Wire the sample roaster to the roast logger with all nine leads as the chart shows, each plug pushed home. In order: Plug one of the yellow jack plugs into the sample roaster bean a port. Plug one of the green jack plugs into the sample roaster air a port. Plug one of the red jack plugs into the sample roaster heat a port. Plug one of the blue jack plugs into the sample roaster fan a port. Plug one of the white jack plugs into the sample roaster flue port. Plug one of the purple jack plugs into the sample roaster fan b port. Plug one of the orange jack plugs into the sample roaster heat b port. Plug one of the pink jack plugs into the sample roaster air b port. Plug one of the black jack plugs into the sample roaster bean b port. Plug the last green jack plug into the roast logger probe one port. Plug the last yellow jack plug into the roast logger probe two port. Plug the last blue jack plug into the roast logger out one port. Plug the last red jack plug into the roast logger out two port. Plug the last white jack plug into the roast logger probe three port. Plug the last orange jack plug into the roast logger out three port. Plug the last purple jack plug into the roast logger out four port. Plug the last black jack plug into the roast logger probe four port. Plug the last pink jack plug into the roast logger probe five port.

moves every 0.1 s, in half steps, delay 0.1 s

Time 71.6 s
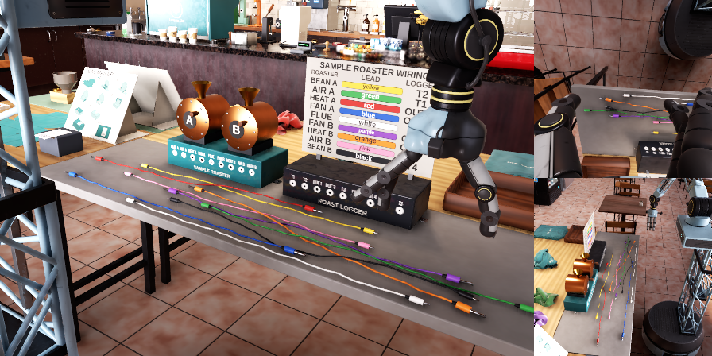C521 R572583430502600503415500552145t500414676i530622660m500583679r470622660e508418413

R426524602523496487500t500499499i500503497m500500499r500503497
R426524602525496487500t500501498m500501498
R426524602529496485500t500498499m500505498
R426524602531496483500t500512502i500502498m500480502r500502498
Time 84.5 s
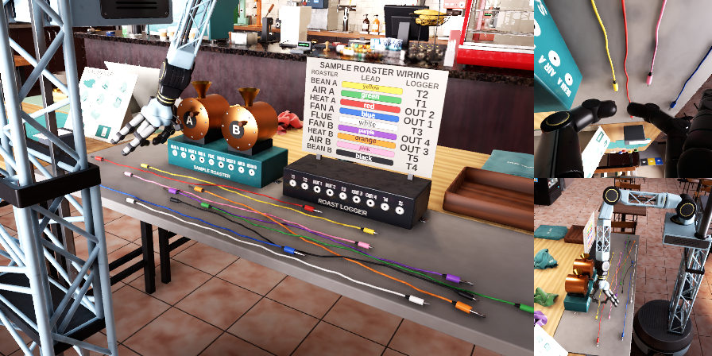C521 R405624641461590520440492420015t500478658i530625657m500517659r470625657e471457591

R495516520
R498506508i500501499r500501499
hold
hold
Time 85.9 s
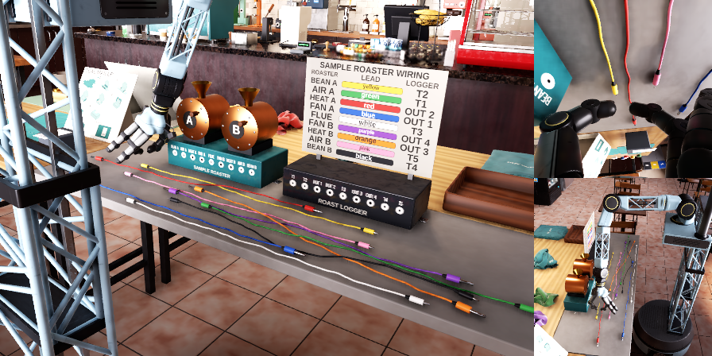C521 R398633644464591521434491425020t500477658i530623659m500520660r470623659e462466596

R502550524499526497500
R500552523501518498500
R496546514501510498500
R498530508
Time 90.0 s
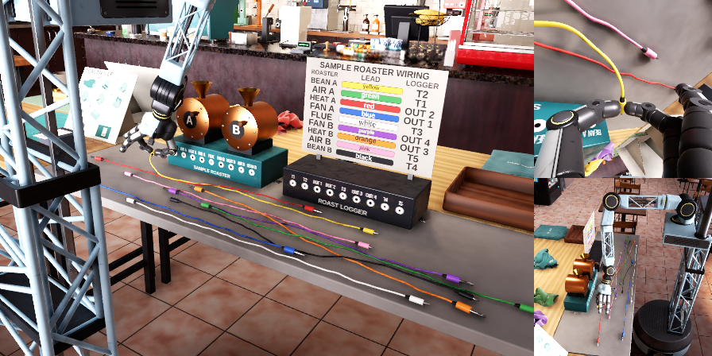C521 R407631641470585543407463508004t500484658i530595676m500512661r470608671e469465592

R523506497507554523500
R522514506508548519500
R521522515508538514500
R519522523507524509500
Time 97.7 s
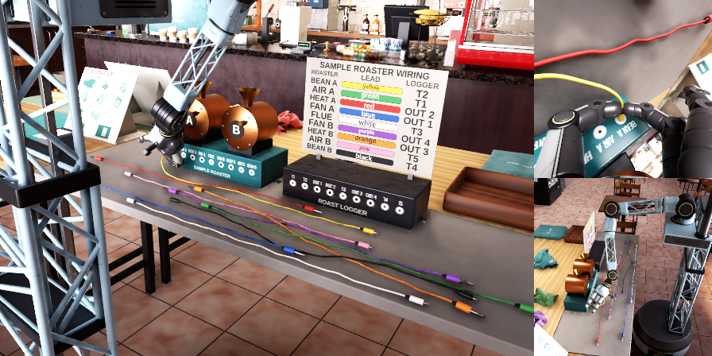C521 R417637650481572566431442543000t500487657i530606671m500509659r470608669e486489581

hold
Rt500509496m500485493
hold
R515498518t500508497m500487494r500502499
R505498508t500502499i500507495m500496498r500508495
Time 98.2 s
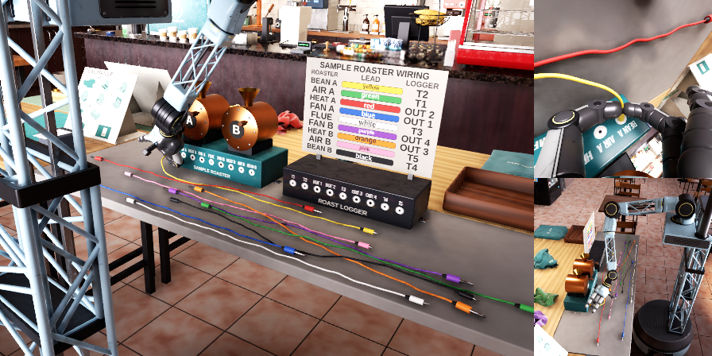C521 R417638650481572566431442543000t500487656i530609669m500509658r470608669e487489581

R502498501t500495501i500514490m500506501r500512491
R502498501t500492501i500515488m500510501r500513490
Rt500492501i500510492m500510501r500510492
R498500499
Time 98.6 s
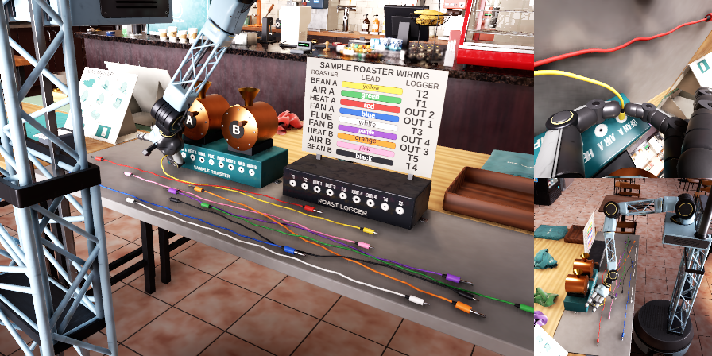C521 R418637650482572567431442543007t500483657i530621660m500513659r470618662e487488581

R497496493t500498500i500504496m500502500r500503498
R498488485i500502498
R500476469e516480493
R500464449i500503497e526470488
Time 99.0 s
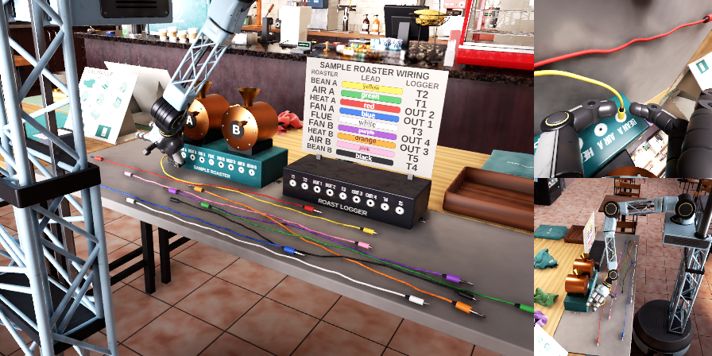C521 R417636649481572567431442543018t500479657i530623658m500519660r470625657e487487581

R512464433499492497500i500503497e534462483
R537472422497480493500e547454472
R556482414494466490500e557444464
R566484409494456487500e560436459
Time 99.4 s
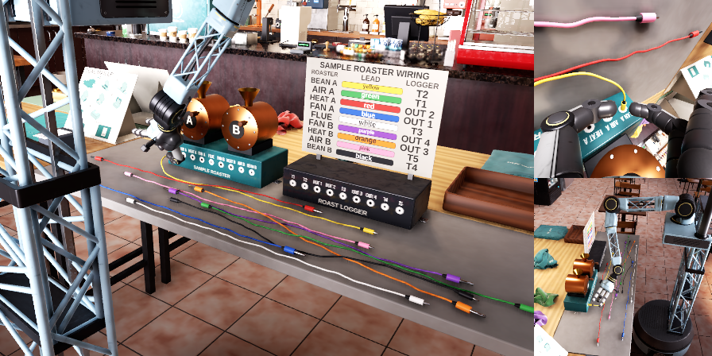C521 R419630637479573565427444539018t500479657i530623659m500519660r470625657e493480578

R564486408492450486500e551436461
R561488413491448483500e547438460
R557492420492446481500e541446462
R555494423494446483500e534450467
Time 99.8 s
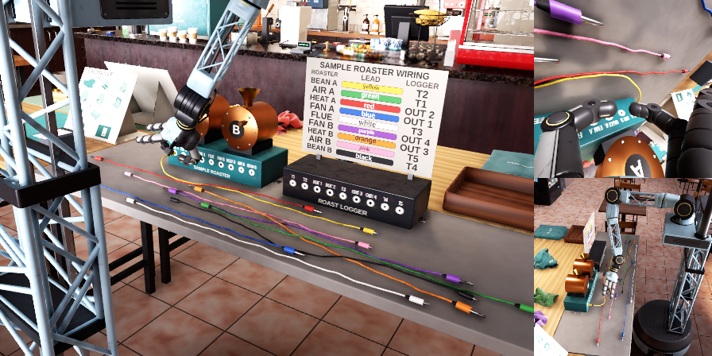C521 R431627619468578553413453516018t500479658i530622659m500519660r470625657e503468570

R551496426496446484500e531458467
R549496427497446482500e528464468
R550496428500448481500e529466466
R550498428501448482500e526472469
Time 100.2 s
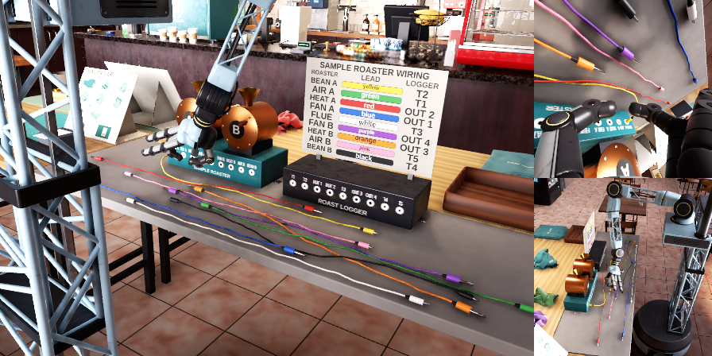C521 R441625603461583538408465483018t500479658i530622659m500519660r470625657e509460564

R553500427503448483500e528476465
R552502424503446483500e524482468
R556504417506446482500e530482462
R559504414508448484500e526484464
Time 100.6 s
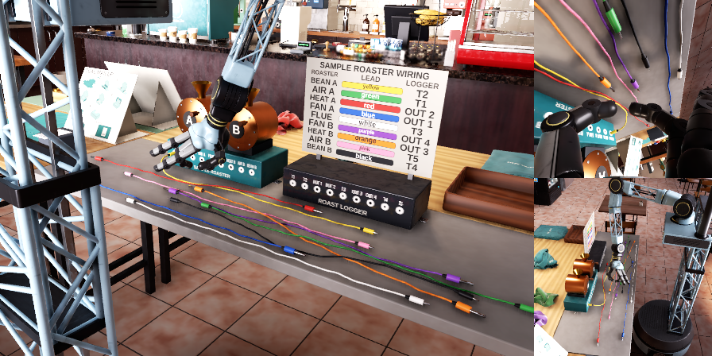C521 R452625588459588526417476450018t500479658i530622659m500519660r470625657e514454558

R561506410509452485500e528488461
R559508414507456488500e528488461
R551506423506466490500e522496467
R538506441504476493500e517496475
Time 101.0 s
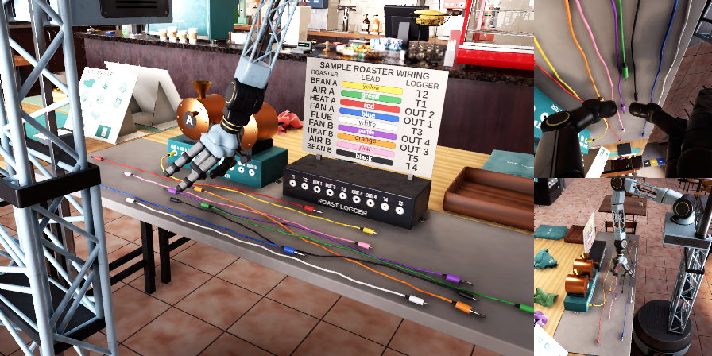C521 R463626570461590518437488423018t500479658i530622659m500519660r470625657e520452550

R523504462502488497500e513496482
Re504502493
hold
hold
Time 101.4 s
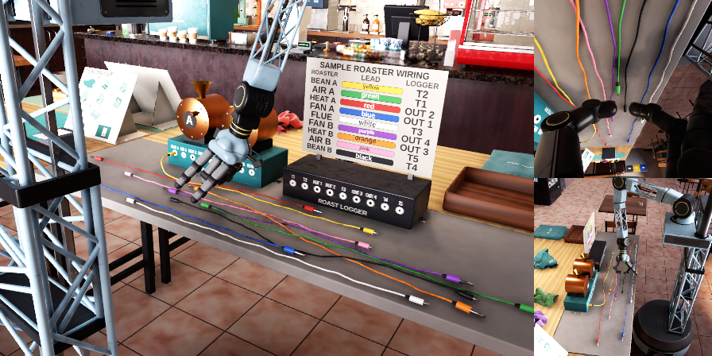C521 R469627562462591516445492417018t500479658i530622659m500519660r470625657e522451546

hold
hold
R493516508
R485536514
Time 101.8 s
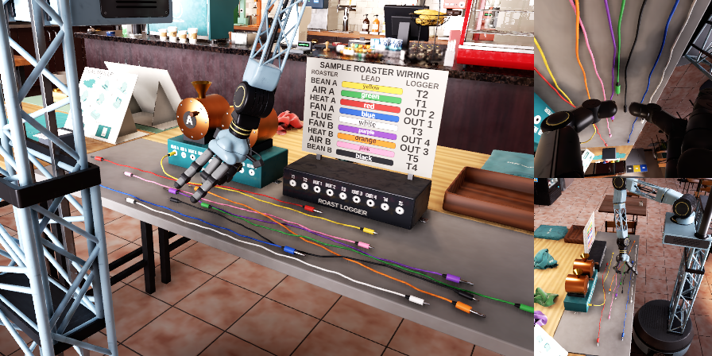C521 R469627562462591516445492417018t500479658i530622659m500519660r470625657e522451546

R475558522
R470568526500498500500
R472568523
R480560518500500500500
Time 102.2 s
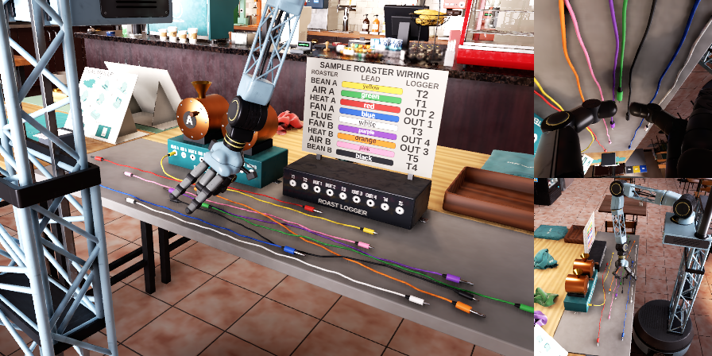C521 R464639566461591515446491416018t500479658i530622659m500519660r470625657e518461553

R488544512
R494530506
R496514502
hold
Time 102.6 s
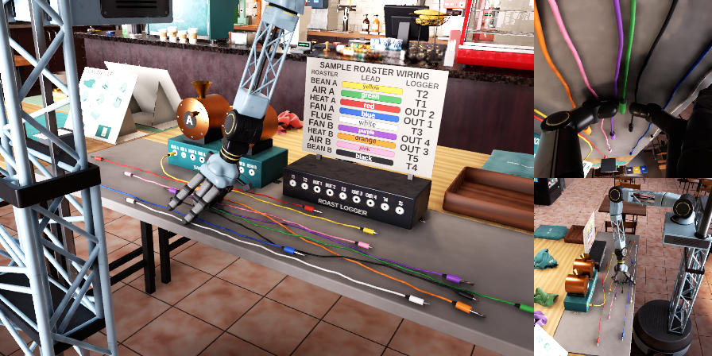C521 R461647569461591516446491416017t500479656i530622659m500519660r470625657e516471557

Rt500498502i500502498m500497500
Rm500495500
hold
Rm500495500
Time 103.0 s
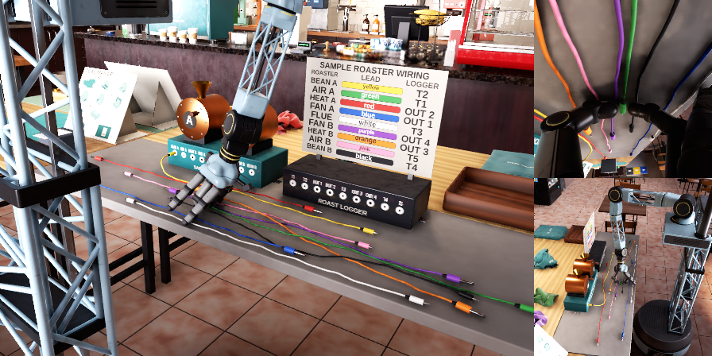C521 R461647569462591516446492416014t500480656i530622660m500516660r470625657e514471558

Rm500495500
Rm500495500
Rm500495500
Rm500495500
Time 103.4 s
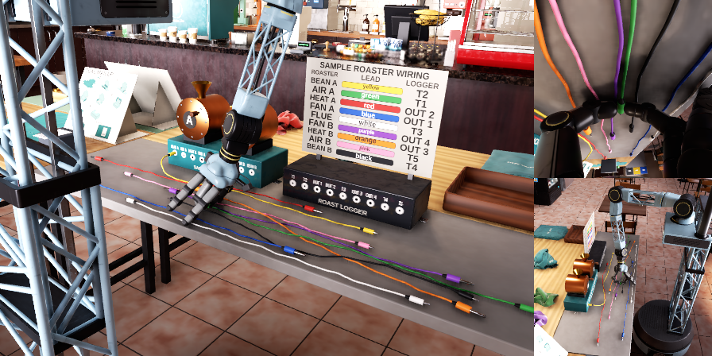C521 R461647569462591516446492416008t500479656i530621660m500511660r470625657e514471559

Rt500500502m500499499
Rt500503501i500501499m500496497r500498502
Ri500499501m500495497r500496503
Rt500504500i500498502m500494497r500495505
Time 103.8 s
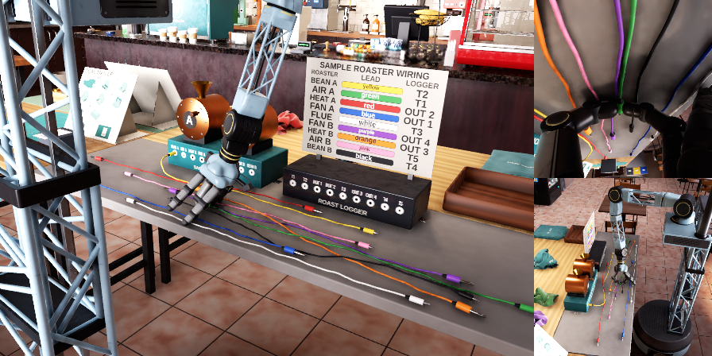C521 R461647569462591516446492416006t500480656i530621660m500509659r470624658e514471559

Ri500497502m500493497r500495504
Rt500504500i500496503m500492496r500493506
Rt500505499i500496503m500491495r500493505
Rt500506499i500493505m500490495
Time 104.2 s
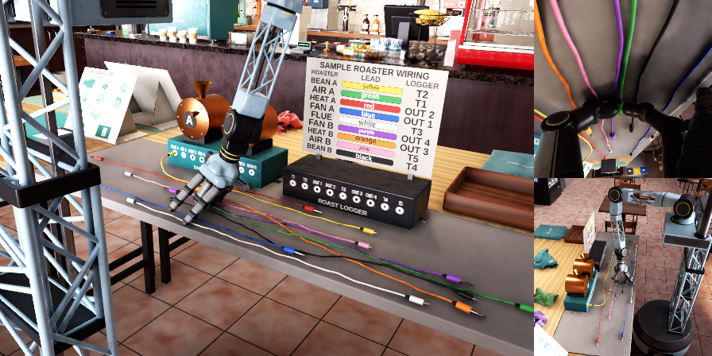C521 R461647569462591515446491416005t500480656i530619662m500509660r470617664e514471558

Ri500492506m500490494
R498502499t500507499m500489494r500495503
R498490499t500507498i500492506m500488493r500494504
R498474499t500508497i500493505m500487492r500495503
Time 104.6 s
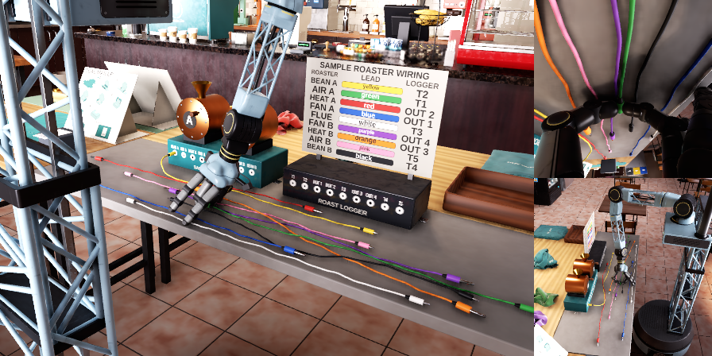C521 R461646568461591515446491416005t500481657i530616664m500509660r470610668e515471558

R500450500t500509496m500486492e502452497
R495430504500502500500t500510495i500497502m500485491r500498501e500434496
R479432532496516502500t500509496i500495503m500486492r500495503
R457446560491530507500t500510495i500494504m500484490r500493504
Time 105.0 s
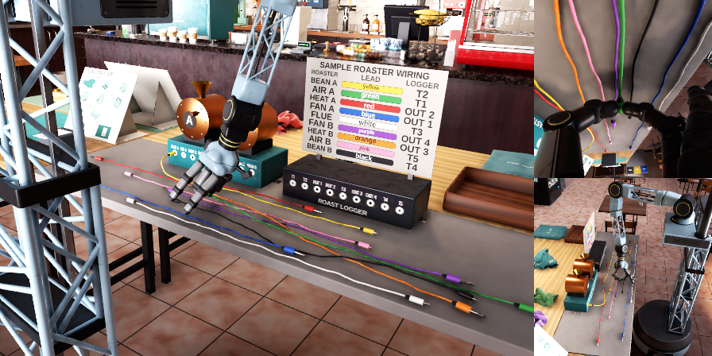C521 R461636569462591516445491417004t500481658i530610669m500509660r470606670e514462558

R445458581489544510500t500511494i500494504m500483489r500493504
R443462580488550512500t500512494i500495503m500481488r500495502
R446466575489554514500i500498501r500498501
R450470572491554515500t500513493m500480487
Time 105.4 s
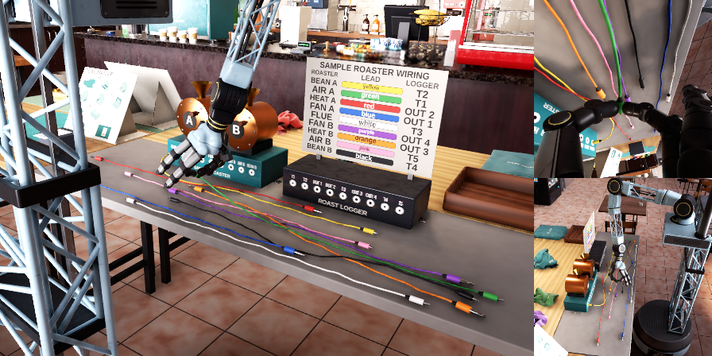C521 R450627585462590521423481439004t500481658i530603673m500508661r470598675e509454563

R453476570492554516500m500479486
R455482568494554515500t500514492i500499500e482502519
R454486566495554516500m500478485e482510519
R454490566497554517500t500515491i500498501m500477484r500499500
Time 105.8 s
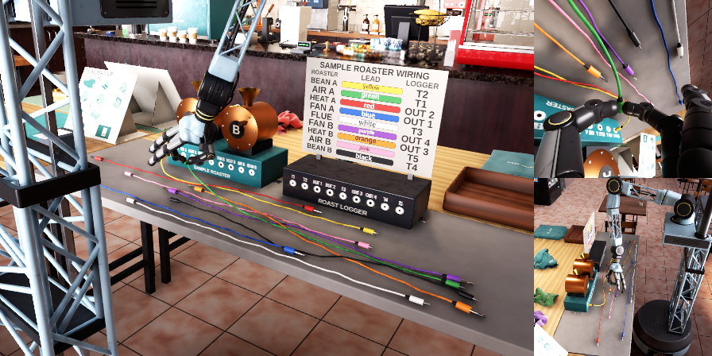C521 R441623599462588530408469474004t500481659i530602673m500508661r470599675e505453567

R454498566499554518500i500496502
R453504567501554517500i500495502m500476483r500498501
R449512570503554518500
R448520571504556516500t500516490i500497501r500498501e475558527
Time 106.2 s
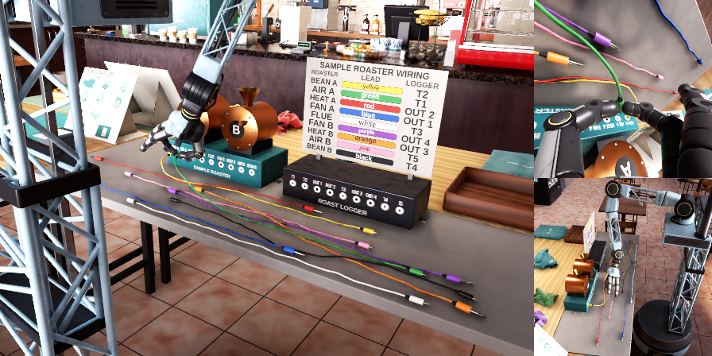C521 R433622611465584541409459505004t500481659i530598675m500508661r470597675e501457572

R447530580506556517500
R453538586507552516500
R474548582507542511500
R496548572506530506500
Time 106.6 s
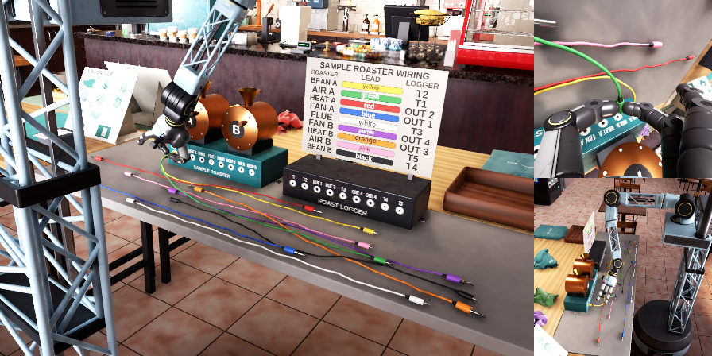C521 R423628627474579555422449537004t500481659i530596676m500508661r470596676e495471577

R511538551505516503500
R514520532
R511508513
Rt500513492i500497501m500480486r500498501
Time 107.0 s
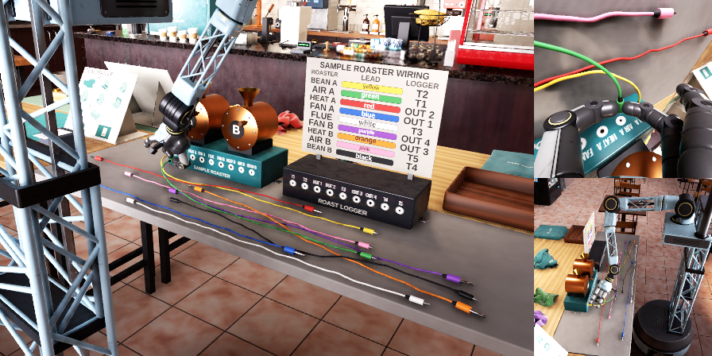C521 R424635639479577560430445546004t500481659i530596676m500508661r470595676e492481579

Rt500509495i500495502m500485491r500496502
Rt500508495i500497502m500487492r500497501
Ri500500501r500499500
Ri500501500
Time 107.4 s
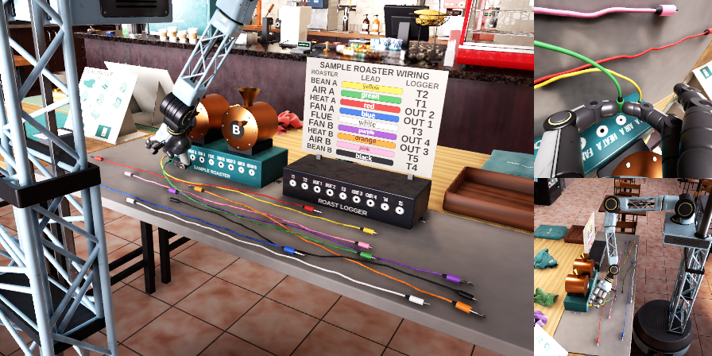C521 R424636639479577560430445546004t500481659i530592677m500508661r470593677e492481579

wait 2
R504498512500502500500e504500498
R510496522499504502500
R511498525499504502500
R510498518i500501499r500501500
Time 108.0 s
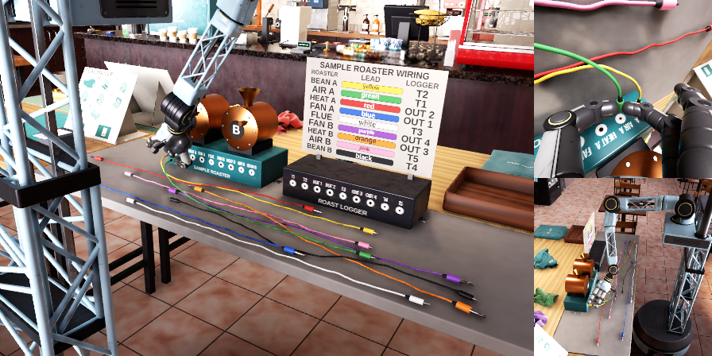C521 R425635641480577561431445546004t500481659i530593677m500508661r470593677e492481578

R508500514500502500500
R507498511
R506500510
R507500509
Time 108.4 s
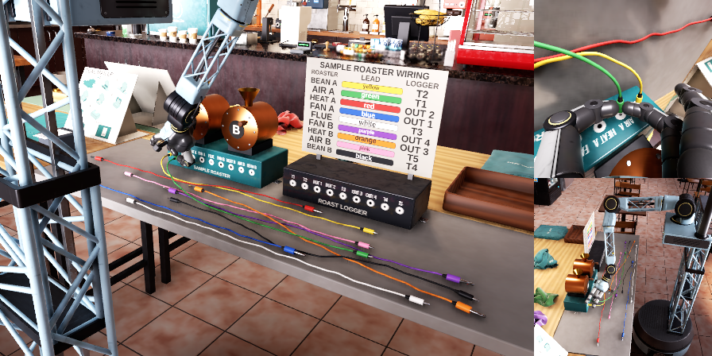C521 R427635645480577561432445548004t500481659i530594676m500508661r470594676e492481579

R506500506
Rm500486491
Rt500510494m500484489
Rt500512493m500482488
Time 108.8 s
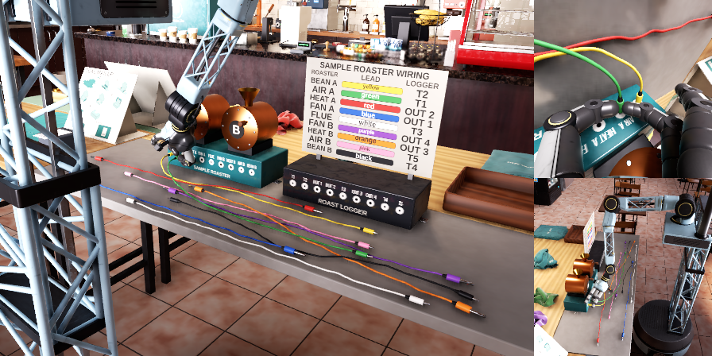C521 R427635646480577561431445548004t500481658i530594676m500508661r470594677e492481579

Rt500513492m500480486
Rt500517489i500501500m500473480r500501500
R502500504t500519488m500471478
R505500508t500520488
R507500511
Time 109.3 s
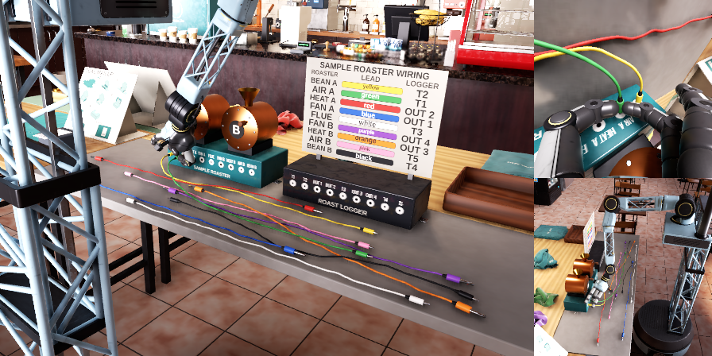C521 R427635646480577561431445548004t500481659i530595676m500508661r470595676e492481579

R511498513i500499500m500470477r500499500
R510498515
R513498517
R514500520
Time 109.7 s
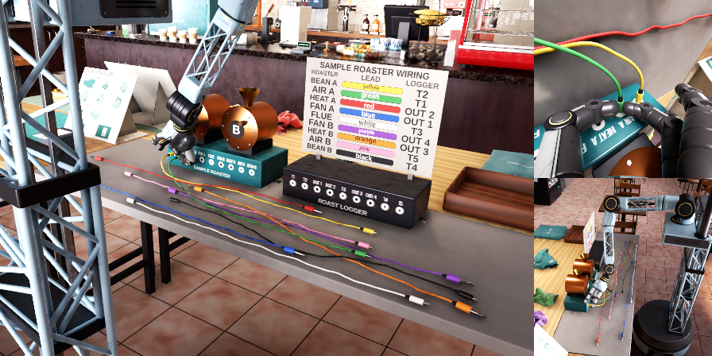C521 R428635647480577560432445548004t500482659i530594676m500508661r470594677e492481579

R514500520
hold
hold
hold
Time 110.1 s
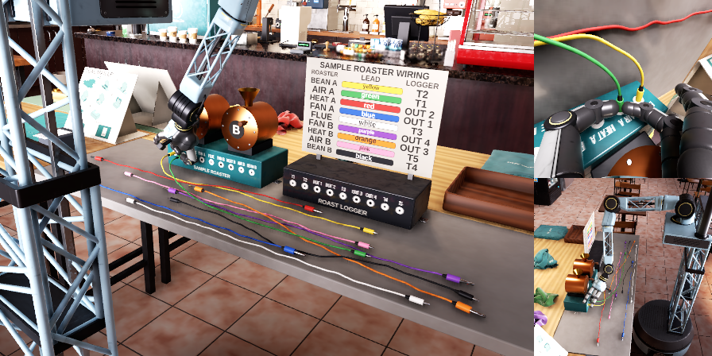C521 R429635648480577560432445548004t500481659i530594676m500508661r470594676e492480579

R506500506t500511494m500484490
R503500502t500500501m500499500
R502500501t500499500m500501500
hold
Rt500498500m500501500
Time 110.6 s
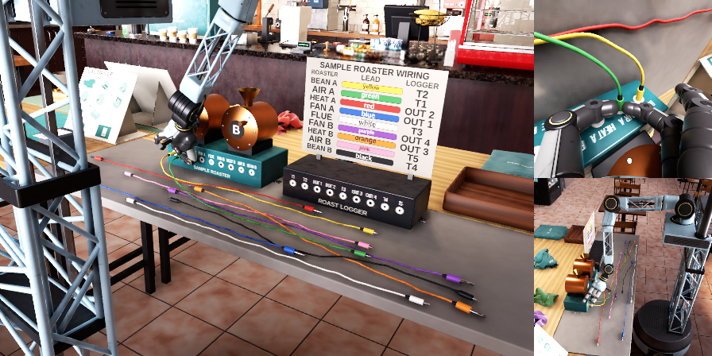C521 R429635648480577561432445548004t500481660i530594676m500509661r470594676e492480579

R499498497t500498500m500502500
R500492488t500495500i500502499m500506500r500502499
R501482479t500494499i500515492m500510499r500515492
R502468462t500497499i500520489r500520489e518470490
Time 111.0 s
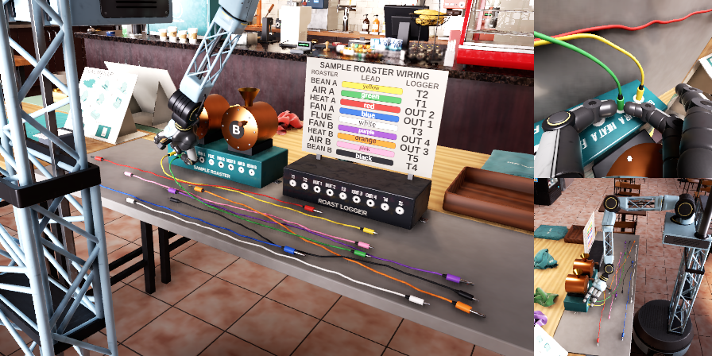C521 R429634647480577561432445548011t500478660i530595676m500512661r470595676e492480579

R494458452498498499500t500500498i500517490r500520488e518460490
R461466468496484495500t500502499i500514490r500515489
R426482495496468491500t500503500i500511491r500511491
R406494516496454488500t500502500i500509493r500508494
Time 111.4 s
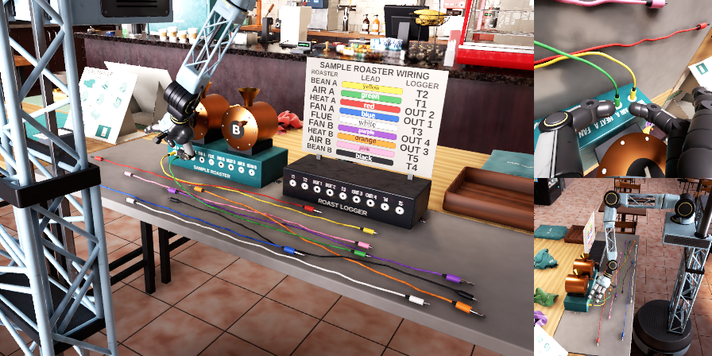C521 R425627640478578558427447544019t500477658i530616663m500519660r470618662e494473578

R408496517495448485500t500502500
R420492517495444485500i500503498r500502498
R424494518496444484500
R429498518498446485500
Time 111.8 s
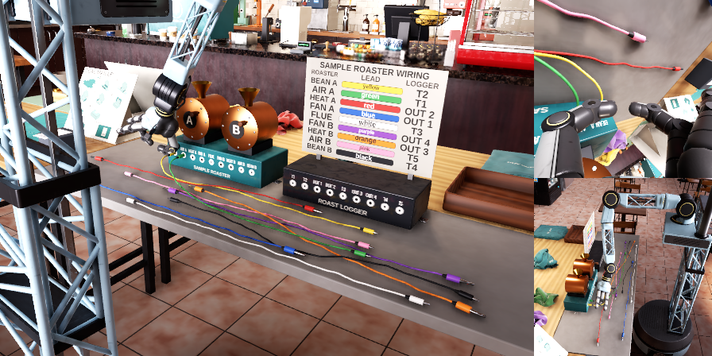C521 R407626643467582546412456515018t500479658i530624657m500519660r470624657e477466589

R428498520500446484500
R433500518500446484500
R434500521503444483500
R436502522505446484500
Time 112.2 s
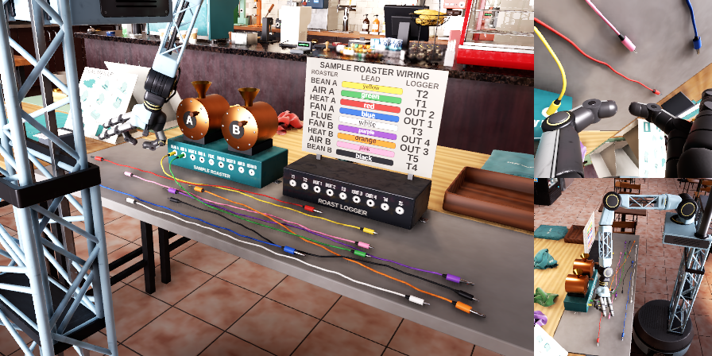C521 R393627647461586532408466480017t500479658i530624657m500519660r470624657e462462595

R436502522506446485500
R435504524507446488500
R432506527507446488500
R432510532510446487500
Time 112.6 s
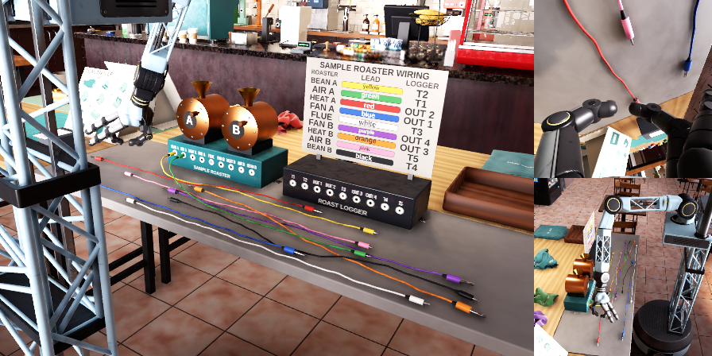C521 R380628651460589521420477445017t500479658i530624657m500519660r470624657e452464598

R426508535512446488500e457540509
R426512535512450491500e458548508
R429512537510458494500
R441512532509468496500
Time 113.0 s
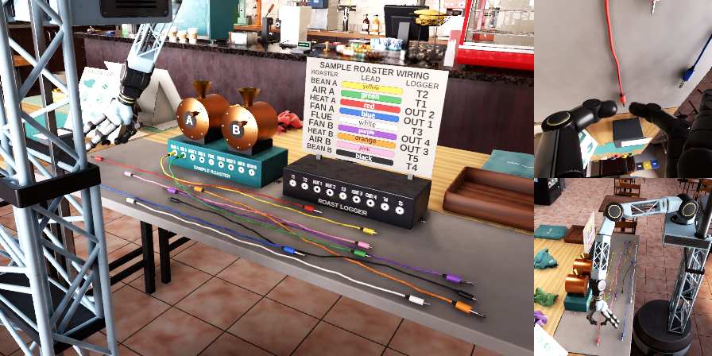C521 R367629657460591514441486420017t500479658i530624657m500519660r470624657e445473600

R454508526507478497500
R473504514
hold
R501500498502500501500
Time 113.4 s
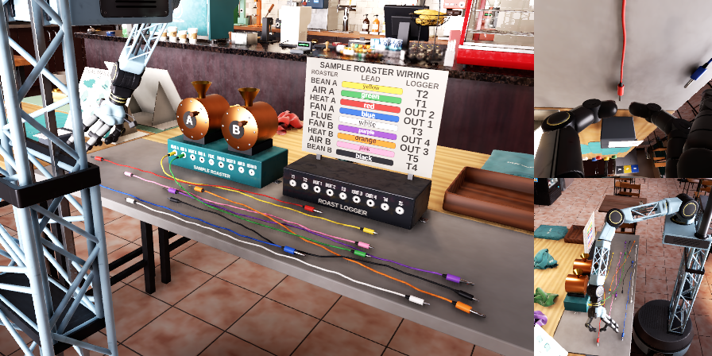C521 R357632663460591511456491411017t500479658i530624657m500519660r470624657e439482601

hold
hold
hold
R493518503
R484540507500502500500
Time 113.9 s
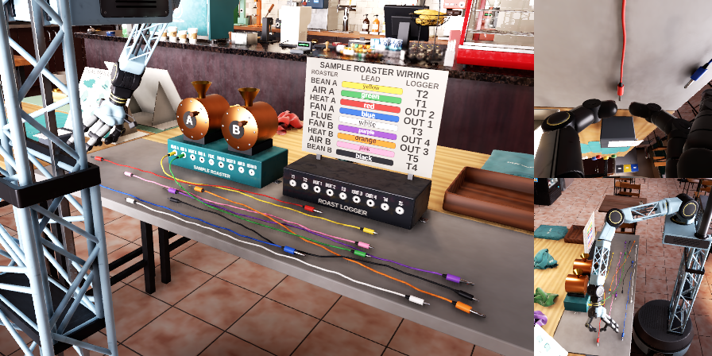C521 R357632663460591511456491411017t500479658i530624657m500519660r470624657e439481601

R477558507
R478558510501502498500
R484548507
R490532506
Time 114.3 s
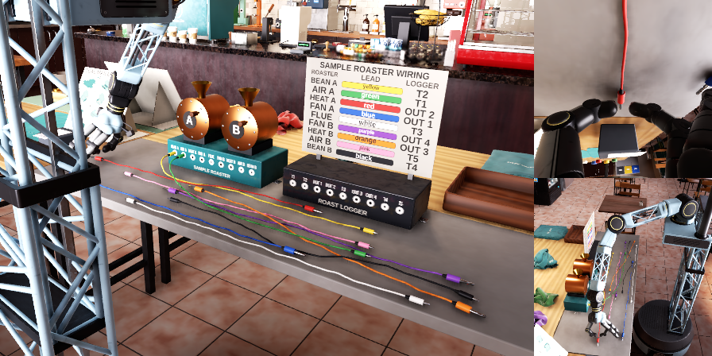C521 R354641664460591511455491411017t500479658i530624657m500519660r470624657e434492600

R493514503
hold
hold
hold
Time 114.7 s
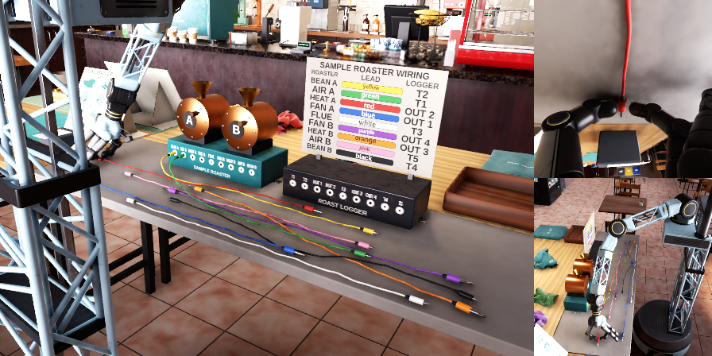C521 R352645665461591511455492411017t500479658i530624657m500519660r470624657e432497599

hold
R500502500
R500504500
R501506498
R500506500
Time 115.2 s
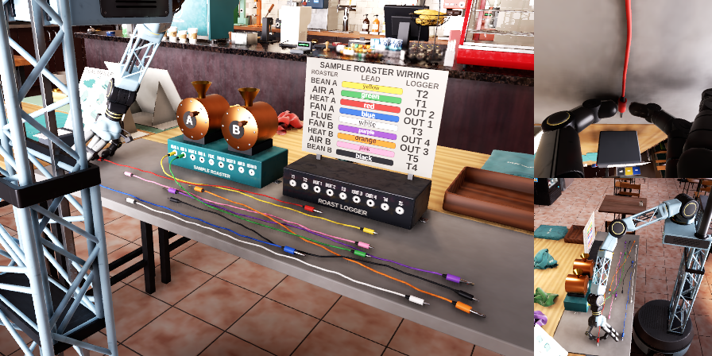C521 R352646665461591512455492411017t500479658i530624657m500519660r470624657e432497599

R500506500
R500506500
R501506498
R501506498
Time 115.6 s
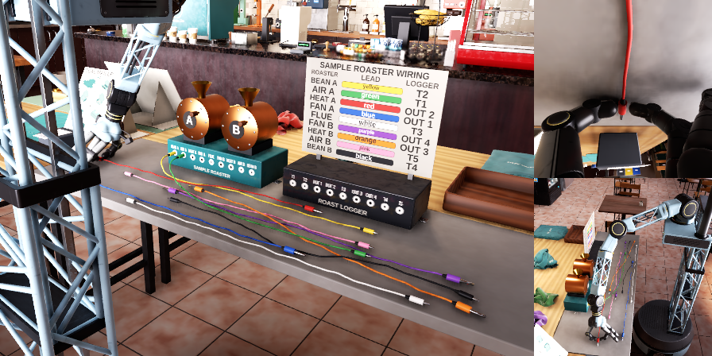C521 R352647665461591512455492411017t500479658i530624657m500519660r470624657e431498599

R501498498
hold
R500498500
hold
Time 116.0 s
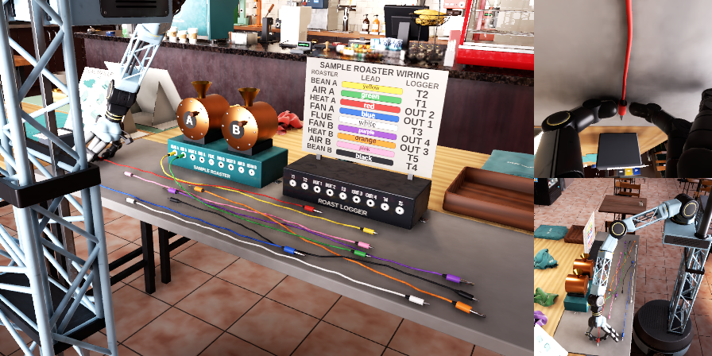C521 R352647665461591512455492411017t500479658i530624657m500519660r470624657e431498599

hold
hold
R504498498499500502500
R505496496t500501500m500498500
Rt500504500m500495500
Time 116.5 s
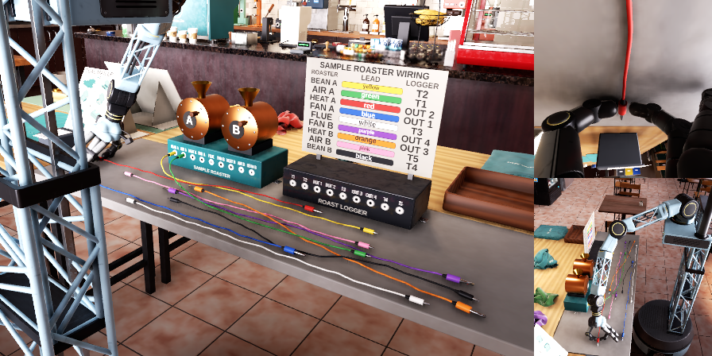C521 R352647665460591511455492411017t500479658i530624657m500519660r470624657e432498599

Rm500495500
Rt500504500m500495500
Rt500504500m500495500
Rm500494500
